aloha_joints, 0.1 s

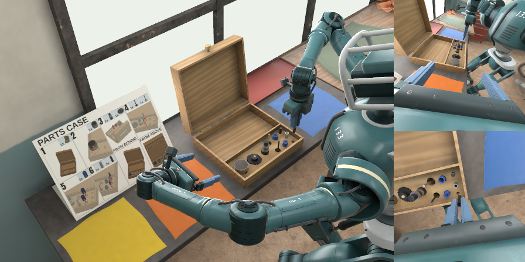R joints 116 43 -99 137 -70 83 -66, 280 -130 912, -1 -1 -100, -40 -91 1, 9. L joints 110 50 -125 66 -5 98 -106, 469 246 981, -38 -85 -37, -91 41 0, 110. Torso joints 272. Base. Camera 99 956 1907, 34 -63 -69, -90 -43 -5
[1.926, 0.868, -2.174, 1.148, -0.080, 1.718, -1.846, 1.00, 2.027, 0.756, -1.723, 2.386, -1.217, 1.456, -1.144, 0.08, 0.272, 0.000, 0.000, 0.000]

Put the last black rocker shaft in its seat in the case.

[1.925, 0.869, -2.174, 1.148, -0.080, 1.717, -1.848, 1.00, 1.977, 0.724, -1.756, 2.404, -1.300, 1.404, -1.105, 0.00, 0.272, 0.000, 0.000, 0.000]
